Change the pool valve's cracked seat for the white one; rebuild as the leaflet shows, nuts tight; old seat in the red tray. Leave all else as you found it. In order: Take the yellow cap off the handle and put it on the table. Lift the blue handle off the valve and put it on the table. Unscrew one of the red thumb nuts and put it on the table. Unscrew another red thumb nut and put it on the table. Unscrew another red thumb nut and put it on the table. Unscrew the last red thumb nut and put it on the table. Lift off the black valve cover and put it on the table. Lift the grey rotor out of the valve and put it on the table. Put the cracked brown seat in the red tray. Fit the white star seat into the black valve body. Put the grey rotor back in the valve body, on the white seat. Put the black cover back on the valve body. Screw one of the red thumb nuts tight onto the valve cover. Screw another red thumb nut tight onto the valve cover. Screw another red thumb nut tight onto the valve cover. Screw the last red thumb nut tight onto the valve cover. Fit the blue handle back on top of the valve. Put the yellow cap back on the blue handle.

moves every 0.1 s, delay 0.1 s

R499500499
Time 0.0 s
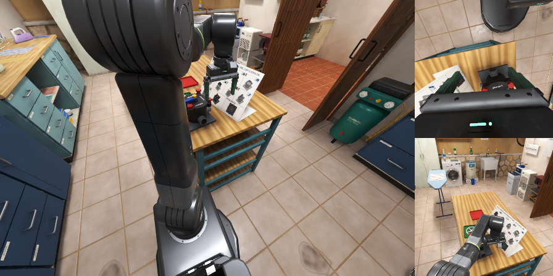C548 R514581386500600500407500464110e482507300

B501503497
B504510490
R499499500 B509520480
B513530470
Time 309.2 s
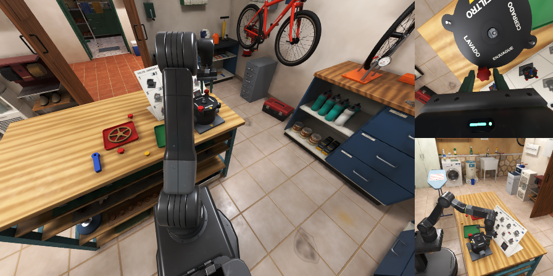C548 R499609442500600500410500457042e481531353

R499499499500442500500
R499498498500443500500
R500499499500443500500
R500499499500442500500
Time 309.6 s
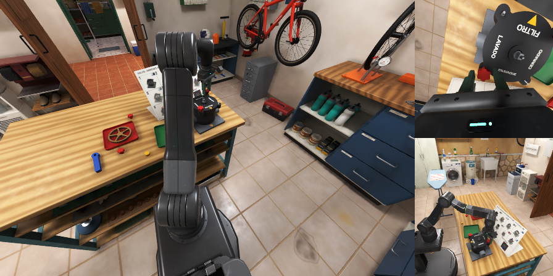C548 R499609442500600500464500407042e481531353

R499499499501442500500
R499499498501442500500
R499499498500442500500
R500499499500443499500
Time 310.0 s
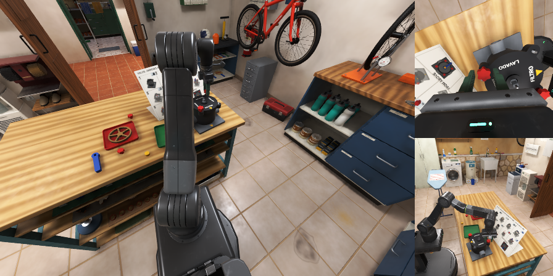C548 R499609442500600500558500418042e481531353

R500499499501447500460
R499498499500466500460
R500499499500488500460
hold
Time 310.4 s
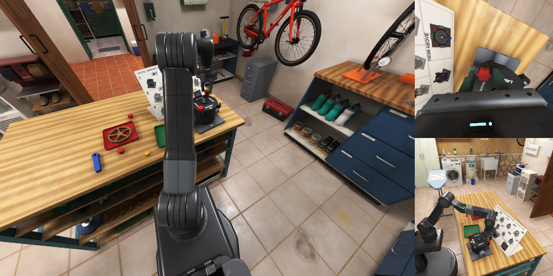C548 R499609442500600500585500448040e481531353

R500499498500500500460
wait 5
R499498498
hold
hold
R499498498500524500500
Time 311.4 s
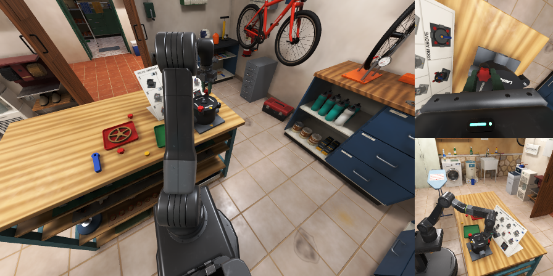C548 R499609442500600500585500448030e481531353

R499498498500549500500
R499498498500558500500
R499498498500558500500
R499498498500558500500
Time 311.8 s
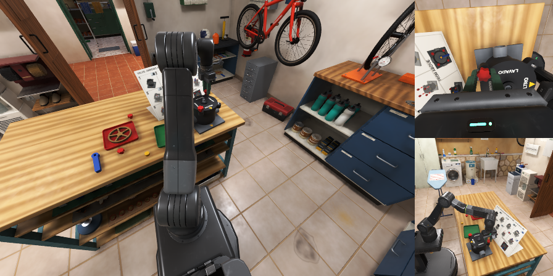C548 R499609442500600500534500406030e481531353

R499498498500558500500
R499498498500559500500
R499498499500559500500
R499498499500558500500
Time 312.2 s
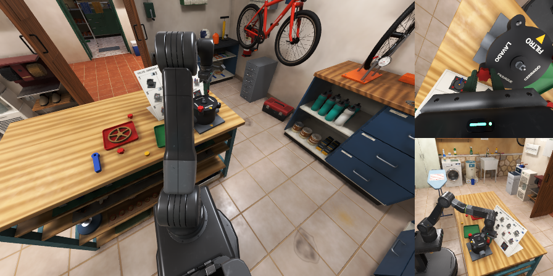C548 R500609442500600500440500420030e481531353

R499498499500558500500
R499498499500558500500
R499498499500558500500
R499498499500557500500
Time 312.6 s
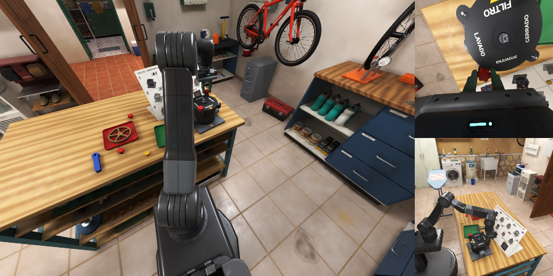C548 R499609442500600500400500495030e481531353

R499498499500557500500
R499498499500558500500
R499498499500558500500
R500498499500558500500
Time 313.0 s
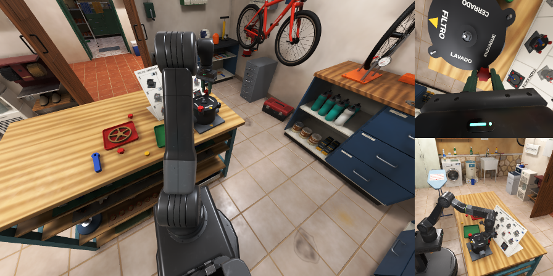C548 R499609442500600500424500565030e481531353

R500498499500558500500
R500498499500558500500
R500498499500558500500
R500498498500558500500
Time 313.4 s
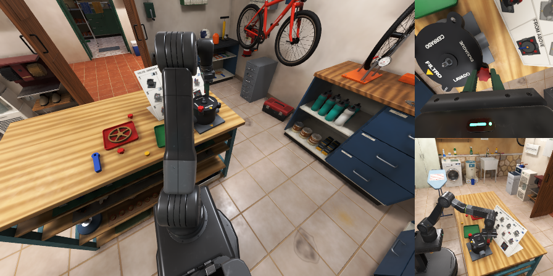C548 R499609442500600500501500600030e481531353

R500498498500558500500
R500498498500558500500
R500498498500554500512
R500498498500534501500
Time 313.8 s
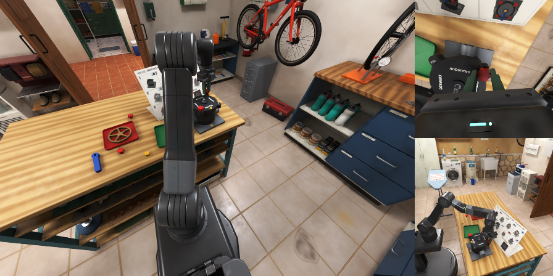C548 R499609442500600500577500564030e481531353

hold
hold
hold
R499500499500500500500
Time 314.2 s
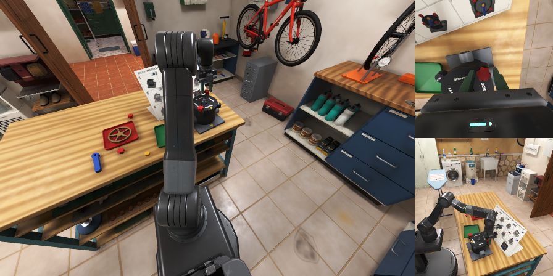C548 R500609442500600500588500548042e481531353

R499500499
hold
hold
R499499499500475500500
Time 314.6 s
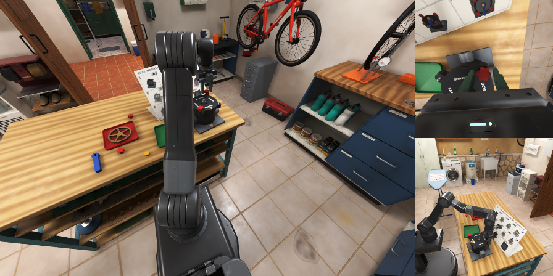C548 R499609442500600500588500547042e481531353

R499499499500451500500
R499499499500443500500
R500499498500443500500
R500499498500442500500
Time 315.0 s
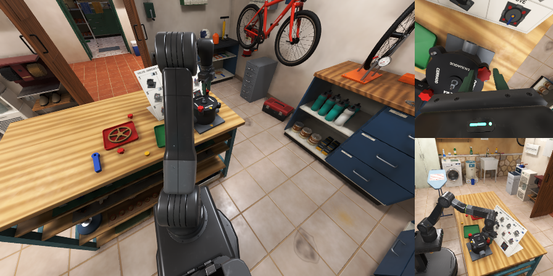C548 R499609442500600500528500596042e481531353

R500499499500442500500
R499499499500442500500
R499499499500442500500
R499499498501443500500
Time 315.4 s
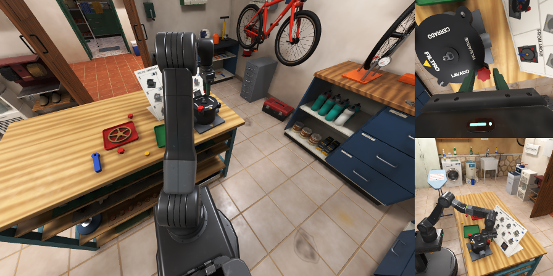C548 R499609442500600500435500576042e481531353

R500499498501443500500
R500498499500442500500
R500499499500442499500
R499500499500442499500
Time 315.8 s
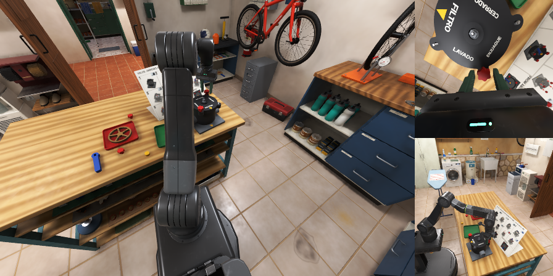C548 R499609442500600500400500500042e481531353

R499499499500442500500
R499499499500442500500
R500499499500443500500
R500498498500443500500
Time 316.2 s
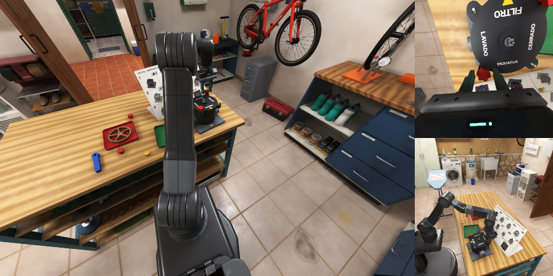C548 R499609442500600500428500431042e481531353

R500499498500442500500
R499499499501442500500
R499499499501442500500
R500499499500442500500
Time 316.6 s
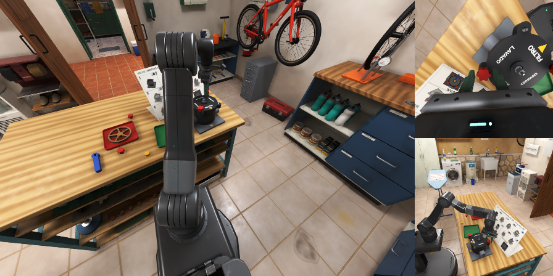C548 R499609442499600500507500400042e481531353

R500499499500443499500
R499499499501443500500
R499499498501446500460
R500499498500466500460
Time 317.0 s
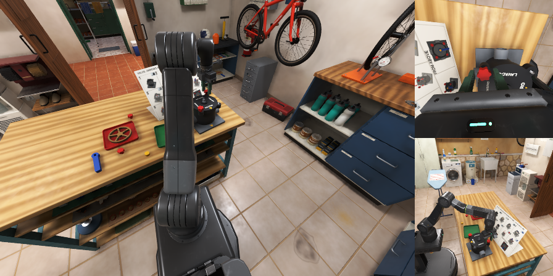C548 R499609442500600500583500444042e481531353

R499499499500488500460
hold
hold
R500499499500500500470
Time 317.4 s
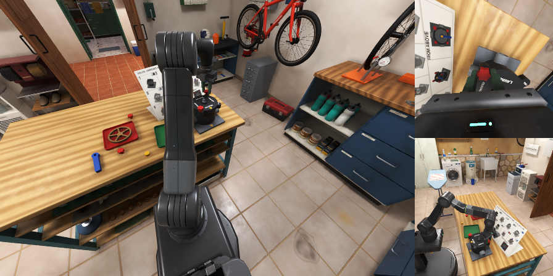C548 R499609442500600500585500448030e481531353

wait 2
R500499499500525500500
R499499499500549500500
R499499499500557500500
R500499499500557500500
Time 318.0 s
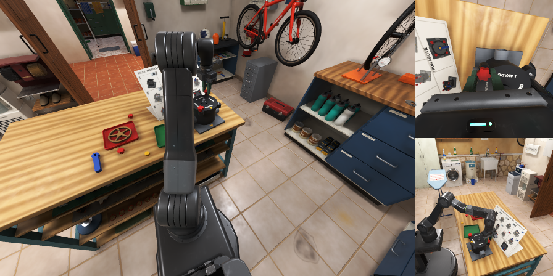C548 R499609442500600500553500415030e481531353

R500499499500558500500
R500499499500558500500
R500499498500558500500
R500499498500558500500
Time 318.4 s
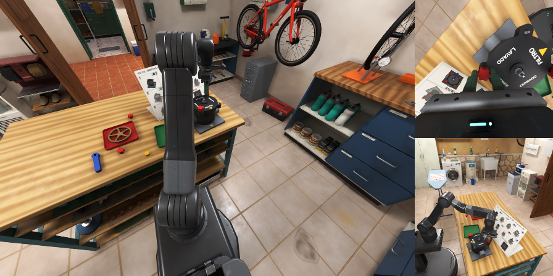C548 R499609442500600500469500405030e481531353

R500499498500558500500
R500499498500558500500
R499499498500558501500
R499499498500557501500
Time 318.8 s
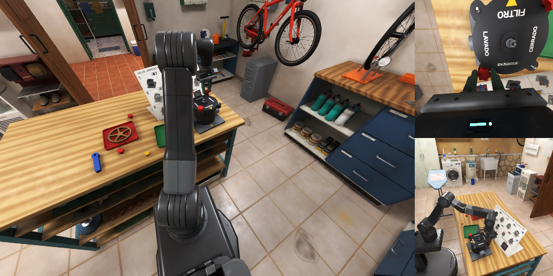C548 R499609442500600500404500473030e481531353

R499499498500557501500
R499499498500558501500
R499499498500558501500
R499499498500558501500
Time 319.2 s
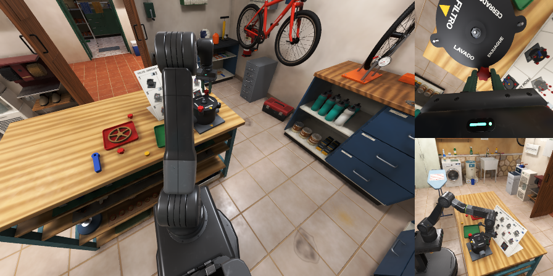C548 R499609442501600500412500547030e481531353

R499499498500558501500
R499499498501558501500
R499499498501558501500
R499499498501558500500
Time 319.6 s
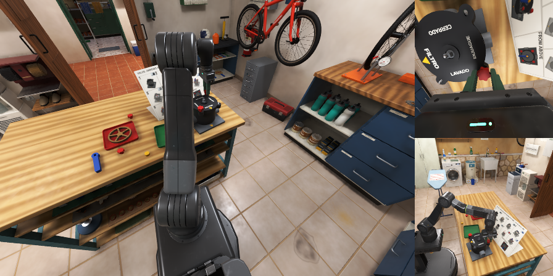C548 R500609442500600500480500598030e481531353

R499499498501558500500
R499499499501558500500
R499499499501558500500
R499499499501553500512
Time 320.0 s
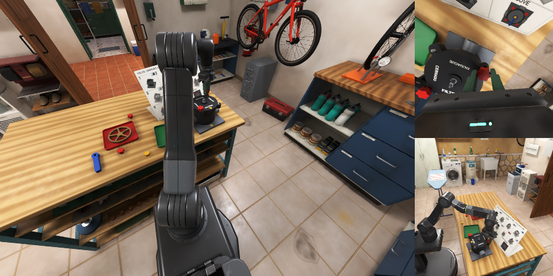C548 R499609442500600500570501571030e481531353

R499499499501533500500
R499499499501512500500
hold
hold
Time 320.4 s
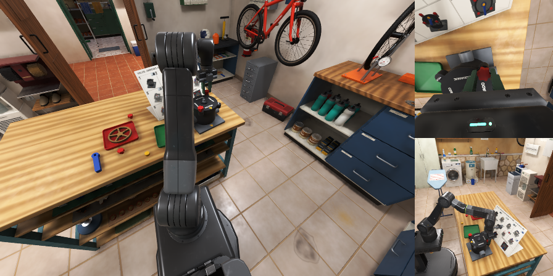C548 R499609442499600500588501547038e481531353

hold
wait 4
R500500499
hold
hold
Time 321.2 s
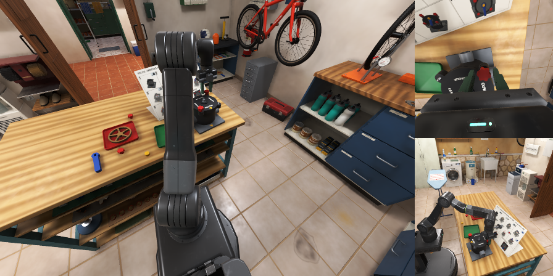C548 R499609442500600500588500548042e481531353

hold
R499499499500476500500
R499499499500452500500
R500499499500443499500
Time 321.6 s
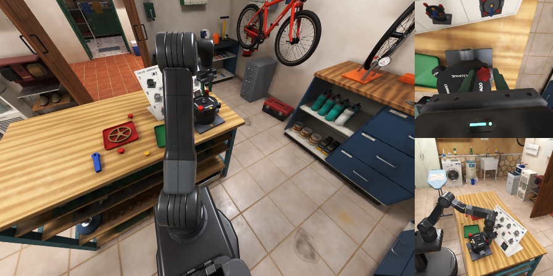C548 R499609442499600500566500575042e481531353

R500498499500442499500
R499499499500442500500
R499499499500442500500
R500499498500443500500
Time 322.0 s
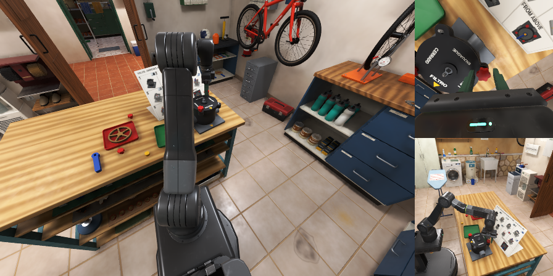C548 R499609442500600500485500599042e481531353

R500499498500443500500
R499499499500442500500
R499499499500442500500
R499499499500442500500
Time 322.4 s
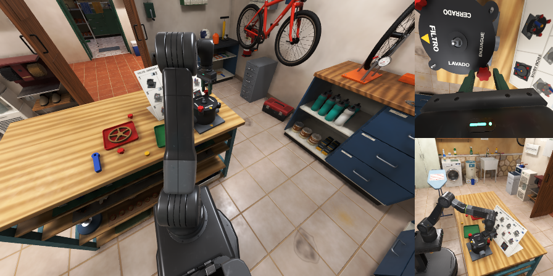C548 R499609442500600500409500542042e481531353

R500499498500442500500
R500499499500442500500
R500499499500443500500
R499499499500443500500
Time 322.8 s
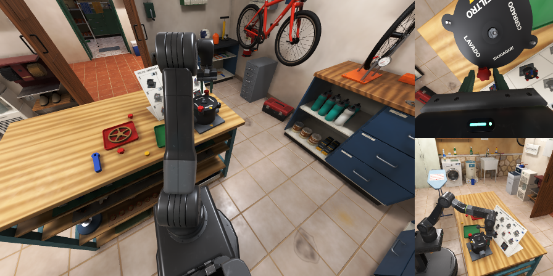C548 R500609442500600500409500458042e481531354

R499499498501442500500
R499499498501442500500
R500499499500442499500
R500499499500442499500
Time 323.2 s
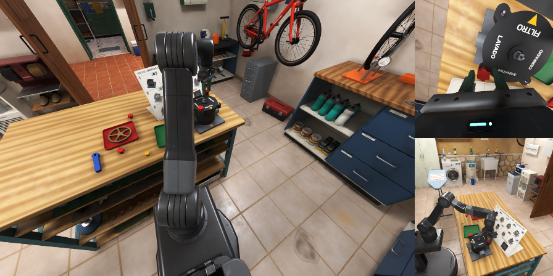C548 R499609442500600500464500407042e481531353

R499499499500442500500
R500498499500443500500
R500499499501443500500
R499499498501442500500
